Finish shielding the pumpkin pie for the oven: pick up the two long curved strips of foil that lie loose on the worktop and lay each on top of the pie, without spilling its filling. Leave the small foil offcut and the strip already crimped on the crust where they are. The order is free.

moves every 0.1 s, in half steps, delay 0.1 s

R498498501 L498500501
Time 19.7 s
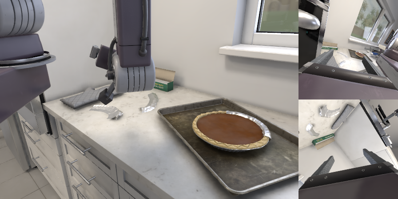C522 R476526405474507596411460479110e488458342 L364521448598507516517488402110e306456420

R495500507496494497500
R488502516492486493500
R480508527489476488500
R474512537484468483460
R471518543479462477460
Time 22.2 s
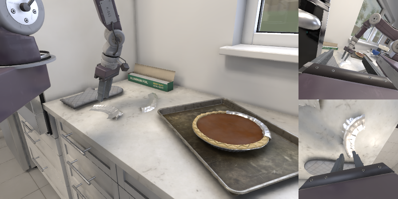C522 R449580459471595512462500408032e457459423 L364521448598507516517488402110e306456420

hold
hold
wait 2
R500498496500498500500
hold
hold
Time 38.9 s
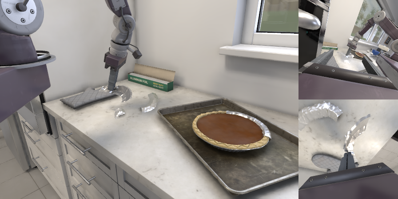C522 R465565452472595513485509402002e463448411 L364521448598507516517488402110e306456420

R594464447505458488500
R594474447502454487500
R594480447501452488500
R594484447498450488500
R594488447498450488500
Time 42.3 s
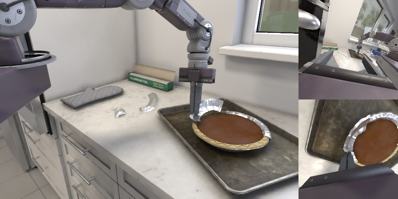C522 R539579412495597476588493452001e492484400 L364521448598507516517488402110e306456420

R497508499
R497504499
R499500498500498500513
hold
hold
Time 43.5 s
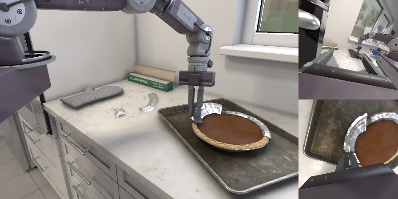C522 R539580412495597476588493453014e492485400 L364521448598507516517488402110e306456420

R497462499
R496458502502500499510
R483458523509496500500
R470460550517490502500
R453468577526486502500
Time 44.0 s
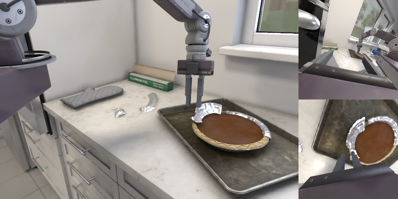C522 R536570417495598482590496456024e489474401 L364521448598507516517488402110e306456420

R442478599534486500500
R438488608540486499500
R437496611539488497500
R439506610538490495500
R439514610536490492500
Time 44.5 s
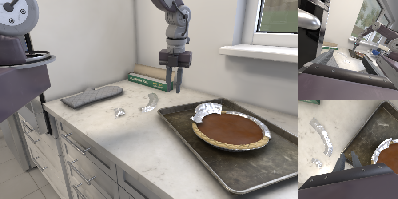C522 R521567443498599511594506467024e483463404 L364521448598507516517488402110e306456420

R441524606530490488500
R443534601525492487500
R451544586518494488500
R462546568512494489500
R473544546508494494500
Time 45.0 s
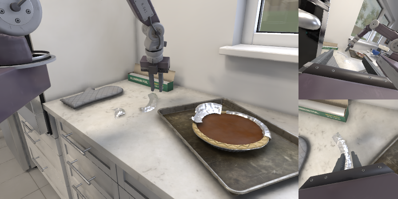C522 R507576468506595532597502475024e475464414 L364521448598507516517488402110e306456420

R483536527504498495500
R492520511504500498500
R496506502
hold
hold
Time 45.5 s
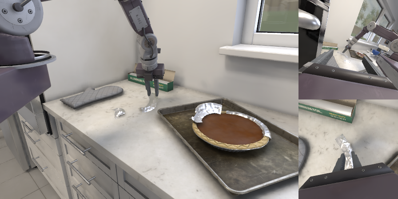C522 R504583474508594534597500477024e473470419 L364521448598507516517488402110e306456420

R497512499500498500500
R495524498
R495528498500498500500
R497526499
R499520498
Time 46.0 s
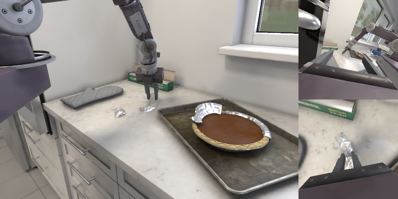C522 R503589474507594534598501478024e474474420 L364521448598507516517488402110e306456420

R499514498
hold
hold
hold
R499500498500500500497
hold
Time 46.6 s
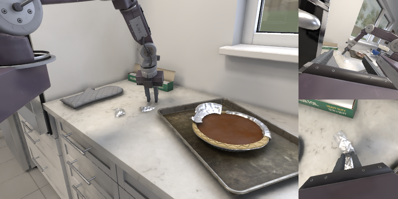C522 R503590474507594534598500478024e474476420 L364521448598507516517488402110e306456420

hold
R499500498500500500497
hold
R499500498500500500497
hold
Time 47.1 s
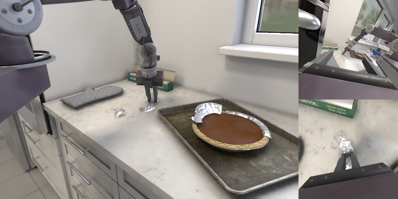C522 R503590474508594534598500478016e474476420 L364521448598507516517488402110e306456420

R499500498500500500497
hold
R499500498500500500497
hold
R499500498502498499497
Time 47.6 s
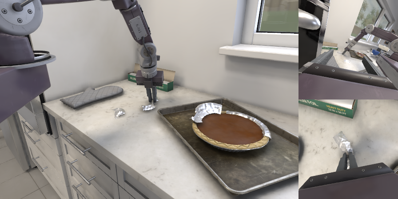C522 R503590474508594534597500478010e474476420 L364521448598507516517488402110e306456420

hold
R498500496500500500497
hold
hold
hold
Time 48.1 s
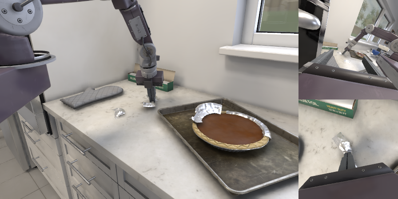C522 R503590474508593535598500478001e474476420 L364521448598507516517488402110e306456420

hold
R499488498500500500508
R499476498
R499464498
R498458496
R498462496
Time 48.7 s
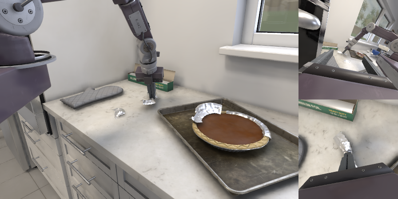C522 R503584474508593535598500478002e473471419 L364521448598507516517488402110e306456420

R498470496
R499482498
R499492498
hold
hold
R508482485501506502500
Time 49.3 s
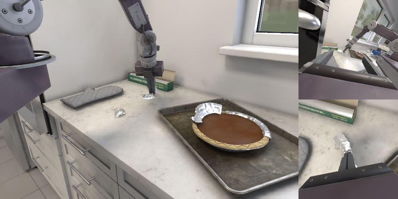C522 R503580474508594535598500478002e472467418 L364521448598507516517488402110e306456420

R514466467499512503500
R524454448496520502500
R533450430496528502500
R542450414496536502500
R546458405495542503500
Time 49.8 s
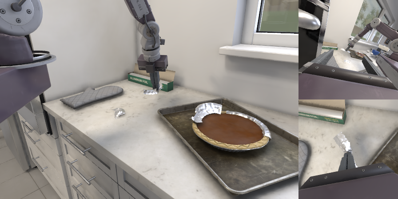C522 R510570462512594532592501462002e473456409 L364521448598507516517488402110e306456420

R547466402495546503500
R549472401495546503500
R549478401495548503500
R549484401496548502500
R549488401497548499500
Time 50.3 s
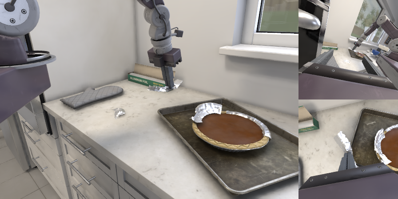C522 R521563440520595523572502431002e475449400 L364521448598507516517488402110e306456420

R548490399497550499500
R548494399499550498500
R549496401499550498500
R549500401501550497500
R551504400500550496500
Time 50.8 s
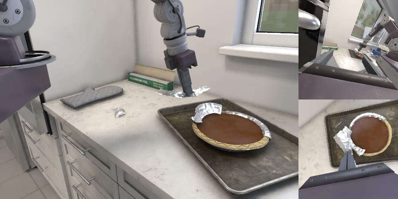C522 R534561414527595512535502406002e479446389 L364521448598507516517488402110e306456420

R550508398502548495500
R550512398502548495500
R550518398502546495500
R550524403502544495500
R544528413502538495500
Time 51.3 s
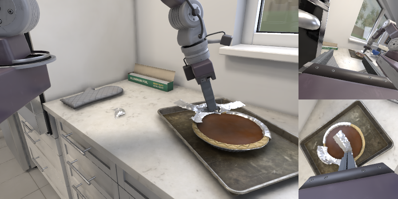C522 R548564389533594501492504400002e486450379 L364521448598507516517488402110e306456420

R537530426502530495500
R527528445500522496500
R517524464499516498500
R507514480
hold
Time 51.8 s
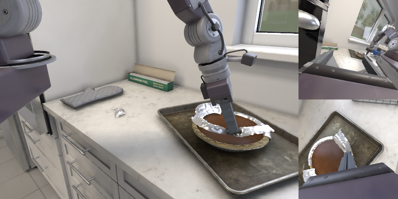C522 R556572372535593494468506405002e492458372 L364521448598507516517488402110e306456420

hold
hold
hold
R500514500500500500490
R502530499
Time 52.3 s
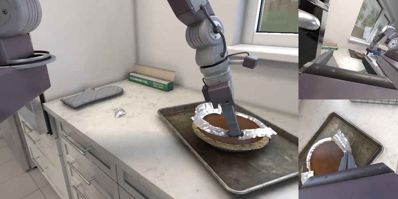C522 R557573371535593493467505406002e493459372 L364521448598507516517488402110e306456420

R502530499
R502522499
R500514500
R497508499
R497504499
